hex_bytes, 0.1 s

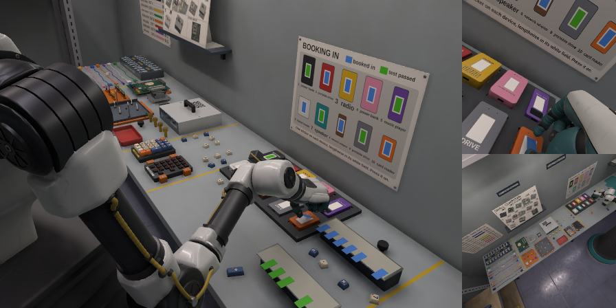R 194 584 755, 9 97 23, 85 -20 49, 9, tips 15 30 124, 15 64 126, 6 43 74, -10 40 67, -21 39 59. Base. Camera 634, 0 49 87, 100 -1 0

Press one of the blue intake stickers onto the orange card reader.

8057F381A8F7803828E91800800800800800800800800800800800800800800800800800800
